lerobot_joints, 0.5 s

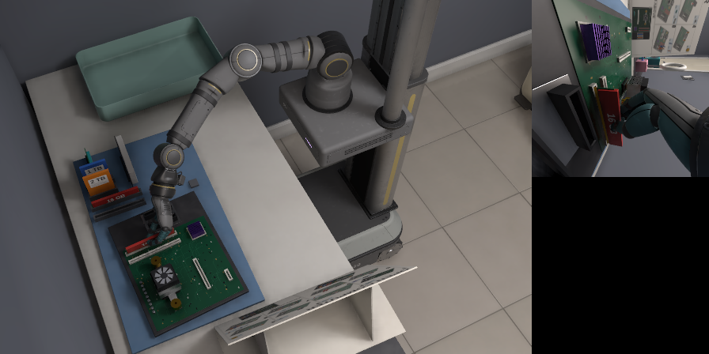R joints 11 73 52 57 -12 23 -105, 690 231 59, 67 4 -74, -5 100 1, 1, tips 11 35 104, 19 47 105, 6 49 106. Torso joints 515. Base. Camera 723 1065 1398, -23 -54 -81, -91 42 -2
{"j1.pos": 11.3, "j2.pos": 72.9, "j3.pos": 51.6, "j4.pos": 57.4, "j5.pos": -12.0, "j6.pos": 22.7, "j7.pos": -105.5, "grip.pos": 1, "thumb_x.pos": 10.7, "thumb_y.pos": 34.6, "thumb_z.pos": 104.0, "index_x.pos": 19.4, "index_y.pos": 47.4, "index_z.pos": 105.3, "middle_x.pos": 6.2, "middle_y.pos": 48.5, "middle_z.pos": 106.0, "t1.pos": 515.4, "forward.pos": 0.0, "left.pos": 0.0, "turn_left.pos": 0.0}

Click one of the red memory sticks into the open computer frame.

{"j1.pos": 11.2, "j2.pos": 73.1, "j3.pos": 51.4, "j4.pos": 57.2, "j5.pos": -12.1, "j6.pos": 22.8, "j7.pos": -105.5, "grip.pos": 12, "thumb_x.pos": 11.6, "thumb_y.pos": 28.6, "thumb_z.pos": 103.8, "index_x.pos": 20.1, "index_y.pos": 52.6, "index_z.pos": 105.0, "middle_x.pos": 5.5, "middle_y.pos": 53.9, "middle_z.pos": 105.6, "t1.pos": 515.3, "forward.pos": 0.0, "left.pos": 0.1, "turn_left.pos": 0.0}
